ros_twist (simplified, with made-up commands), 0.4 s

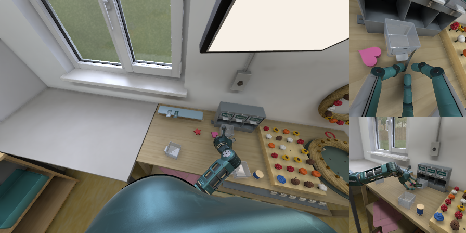R 322 -450 35, 26 -68 -69, -92 -38 3, 19, tips 0 -17 153, 16 9 153, -16 9 152. Base. Camera 101 -25 732, 59 -21 -78, -33 -94 0

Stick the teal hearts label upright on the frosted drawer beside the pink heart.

twist: {linear: {x: 0.048, y: -0.018, z: 0.002}, angular: {x: -0.01, y: 0.00, z: 0.55}}
gripper: {position: 0.020}
thumb: {thumb_x: 0.000, thumb_y: -0.001, thumb_z: -0.003}
index: {index_x: 0.000, index_y: 0.000, index_z: 0.000}
middle: {middle_x: 0.000, middle_y: 0.000, middle_z: 0.000}
cmd_vel: {linear: {x: 0.000, y: 0.000}, angular: {z: 0.000}}
